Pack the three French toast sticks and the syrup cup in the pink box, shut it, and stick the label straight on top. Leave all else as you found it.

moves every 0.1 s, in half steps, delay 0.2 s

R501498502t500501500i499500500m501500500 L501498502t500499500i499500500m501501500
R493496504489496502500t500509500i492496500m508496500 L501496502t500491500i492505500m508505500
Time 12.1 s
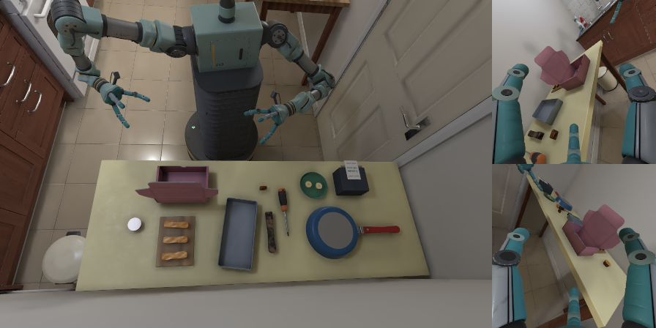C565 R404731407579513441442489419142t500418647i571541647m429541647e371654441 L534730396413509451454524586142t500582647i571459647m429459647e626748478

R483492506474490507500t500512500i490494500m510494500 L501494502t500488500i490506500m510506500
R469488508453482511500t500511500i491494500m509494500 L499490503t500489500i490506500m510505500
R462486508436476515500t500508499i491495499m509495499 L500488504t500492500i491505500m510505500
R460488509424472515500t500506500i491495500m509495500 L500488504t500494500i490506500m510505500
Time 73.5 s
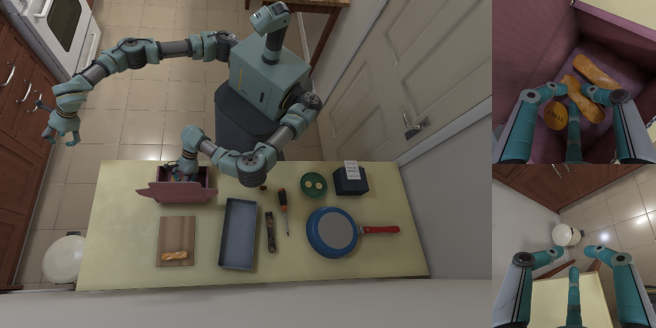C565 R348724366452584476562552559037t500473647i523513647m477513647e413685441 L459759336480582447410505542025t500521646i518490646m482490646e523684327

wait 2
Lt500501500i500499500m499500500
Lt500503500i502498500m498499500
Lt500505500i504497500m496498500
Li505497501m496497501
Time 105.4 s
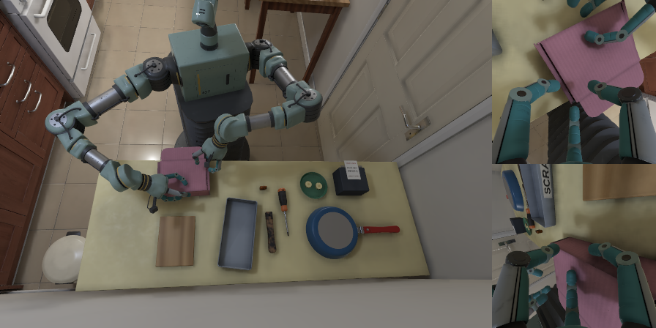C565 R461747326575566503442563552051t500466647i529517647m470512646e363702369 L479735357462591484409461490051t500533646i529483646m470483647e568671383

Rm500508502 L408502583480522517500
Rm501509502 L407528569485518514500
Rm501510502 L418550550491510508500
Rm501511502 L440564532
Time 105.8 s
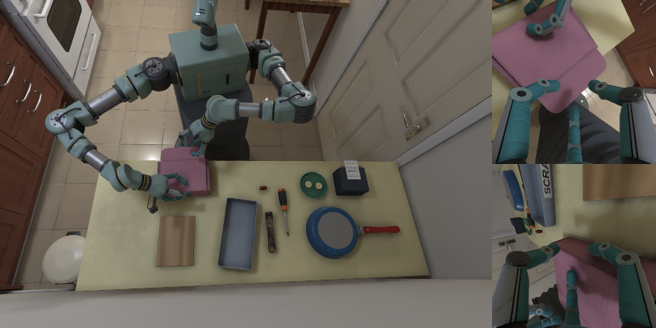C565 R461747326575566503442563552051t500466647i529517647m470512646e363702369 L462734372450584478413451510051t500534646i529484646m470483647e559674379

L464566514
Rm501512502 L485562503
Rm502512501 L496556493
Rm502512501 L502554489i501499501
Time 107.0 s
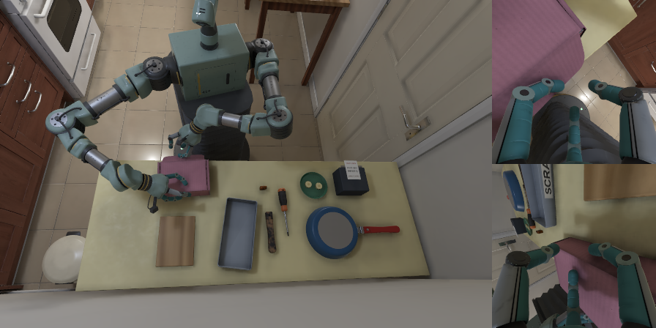C565 R462747325575566503442563552051t500466647i529517647m471515646e363702368 L451754376447582477415449515048t500534646i526489645m470483647e548689374

L500464552i508485503
Rm501515501 L501454564i506487502
R500504504504504502500m501515501 L500458559
R501500502514512503500 L500468540i500499500
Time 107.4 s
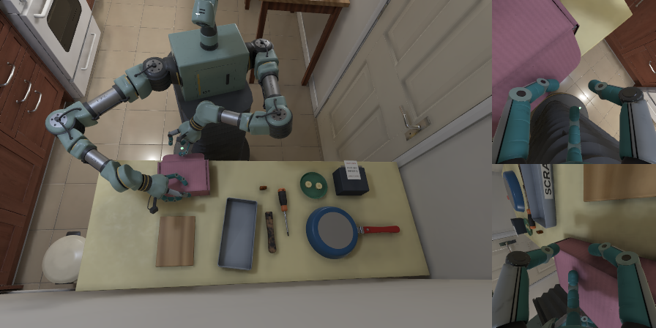C565 R462747325575566503442563552052t500466647i529517647m470516647e363702368 L451750383447582478415449514057t500534646i533476648m470483647e546684374

R502498496521518503500m501515501 L500478522i496508499
R503494493525522503500 L501484513i495509498
R503494493525524503500m500511500 L500486512i496507498
R504490495527526502500m501509500 L500486512
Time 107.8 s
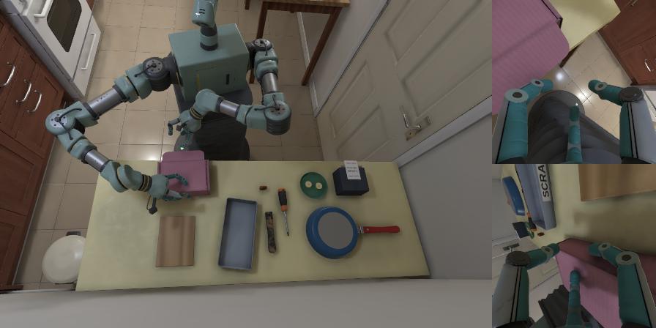C565 R462747324575566503447556564054t500466647i529517647m471523647e364702368 L451745388447582478415449514054t500534646i531479647m470483647e545681375

R504488495525524503500m502506499 L500488512i499502500
R504488495524522501500m501499500 L502488511
R504492495517516501500m501496500 L501490509
R503494498510510501500m501494500
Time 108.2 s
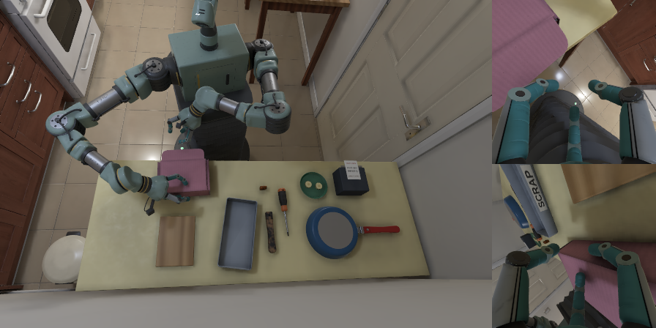C565 R462746323574567503456545578057t500466647i529517647m473531647e365701367 L451743389447582478415449514052t500534646i530483646m470483647e544679375

Rm499491500
Rm498490500
hold
hold
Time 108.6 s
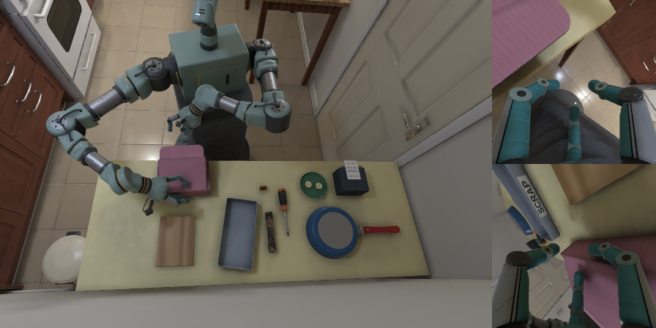C565 R462745322574567503461540583053t500466647i529517647m472523647e365701366 L451743390447582478415449514052t500534646i529483647m470483647e544679375

L496482486500494500500
L493472471500490500500
L495478458498490501500
L501496457
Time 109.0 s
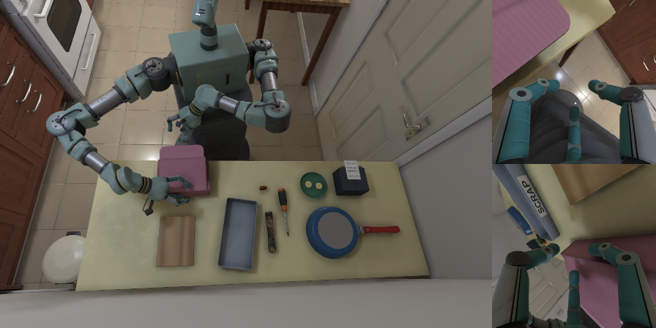C565 R462745322574567503461540583052t500466647i529517647m470517647e365701366 L450740387448582477415449511052t500534646i529483647m470483647e544677375

L506512458
L506520458
L507526460i503499500
L505528459i506499501
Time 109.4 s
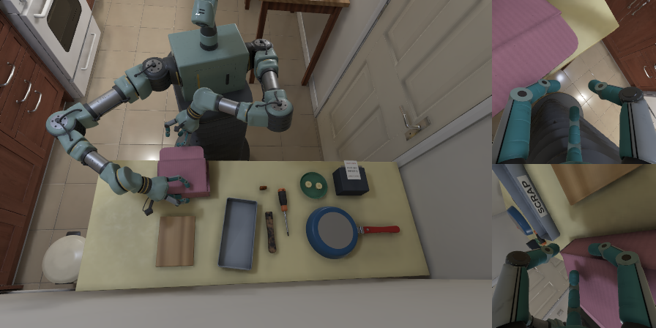C565 R462745322574567502461540583053t500466647i531515647m470517647e365701366 L450741381448582475415449509050t500534646i526484646m470483647e546679375

L504530462500500500500i509499501
R504498509500500500500i496504500 L502530463i511499501
R504500514496494500500i495504500 L503520475i511500501
R505500518487486499500i495505500 Li510500501
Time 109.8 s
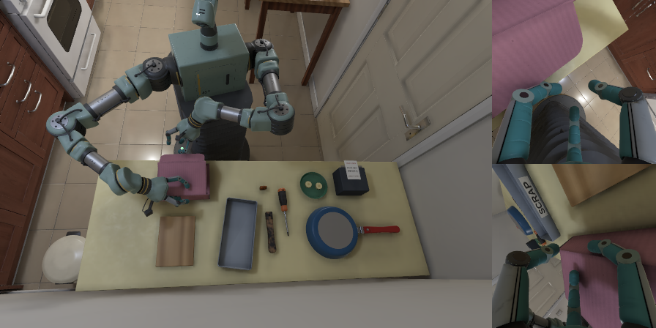C565 R462745322574567503460541582053t500466647i533513647m470517647e365701366 L451747373448582475415449509050t500534646i526483646m470483647e548684375

R506500520483480499500i494505500
R505500523480476499500i494506500m500502500 L501498502i507500501
R505500523480476499500i494505499m500504500
R505502523480476499500 L501500502
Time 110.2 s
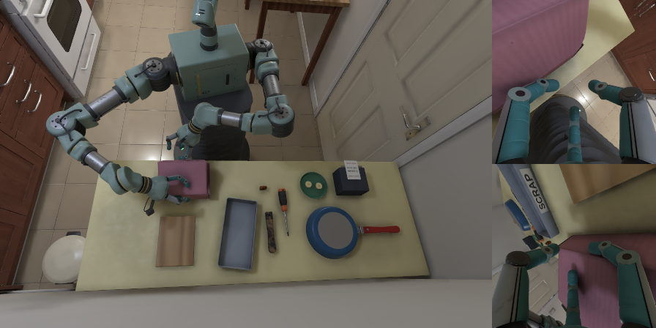C565 R462745323574567504454547575052t500466647i531516647m470513646e365701367 L451748371448582475415449509053t500534646i530483646m470483647e549685375

R505504523481476500500m500506501 Li504499501
R504504521481476500500m499508501
R503506519483478499500i496500499m500513501 L501496502
R501508516483482499500m500515502
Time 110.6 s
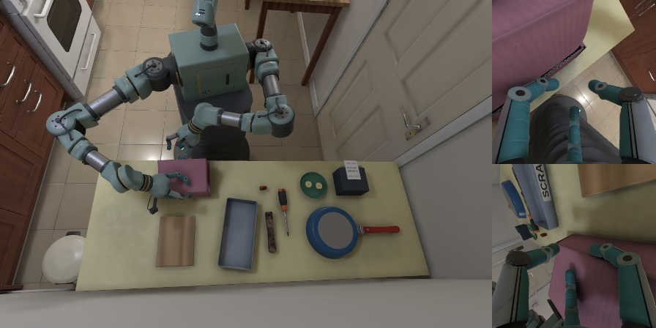C565 R463745326574567507443557559050t500466647i529520646m470508645e365701367 L451749372448582475415448509053t500534646i531483647m470483647e549685374

R499508513486484500500i497499500m499516502 Li504500500
R498508511486486500500i498498500m497513502 L500496504
R496510512486486500500i499498500m497514502 Li503499500
R496510512486486500500i500498500m497515503e498494501
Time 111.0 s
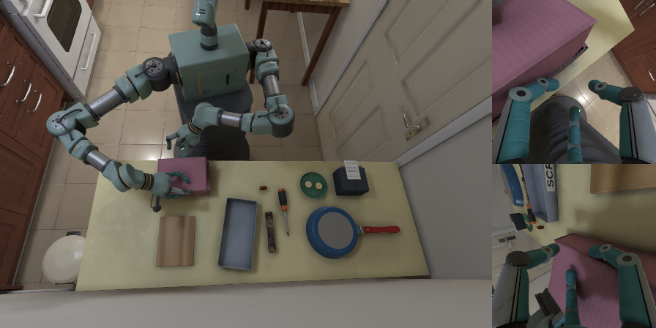C565 R463745328574567508439563548049t500466647i527519646m471510645e365702367 L451749372448582475415448509052t500534646i530483647m470483647e549685374

R496510512486486500500i502499500m498519502e500494500
R498510511487488501500i503499501m497521503e500498500 L502496503
R497512509491492501500m497523503 L501496502
Ri502500500m496524503
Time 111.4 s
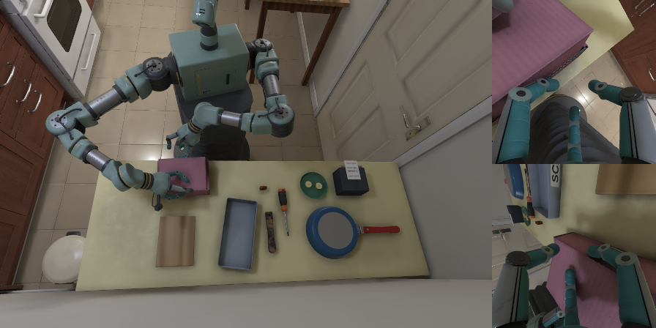C565 R463746328574566508437567539048t500466647i527517646m471509645e364701368 L451748372448582475415448509052t500534646i530483647m470483647e548685374

Rm496525503
Rm496526503
Rm495527503 Li503500500
Rm495529502 L499494503
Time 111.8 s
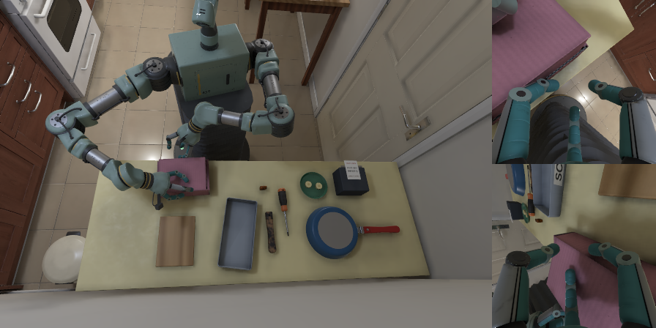C565 R463746329575566507436568536050t500466647i530517646m471509645e364701368 L451748372448582475415448509052t500534646i529482647m470483647e548685374

R497510509m495530502 L499488513
R494508509m495531502 L496482527
L494478535i502500500
R496504505 L493480538i499500500e482476502
R497506507m500517499 L496484527i498500500e491480501
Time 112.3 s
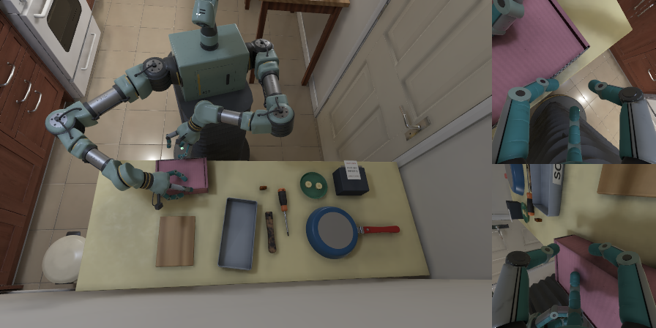C565 R462746329574566508436568537056t500466647i530517646m467522648e364701368 L450746376448582475415449509053t500534646i532483647m470483647e547683375

R497502507m501516499 L502488518e497486502
R498482504497498502500m502514499 L518484521e517490504
R498460501494496502500m503513499 L537474528
R498452511486488500500m504508499 L555470522
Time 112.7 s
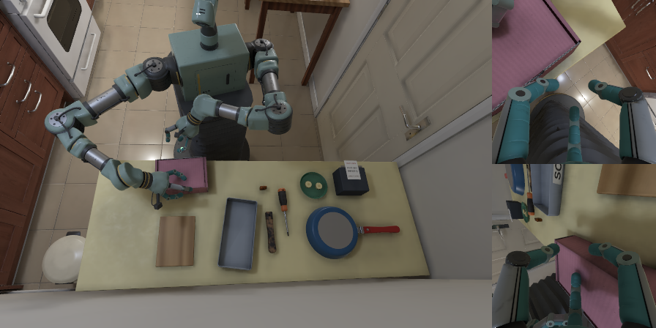C565 R462745329574566508436567537057t500466647i530517646m467525648e363701368 L450744379448582475415449509052t500534646i530483647m470483647e546680375

R497458528477480498500m504494499 L568474509
R494472546471474499500m503486500 L581476493
R493482559467472500500m502486500 L593478486
R495490570466472503500m500489500 L599480480
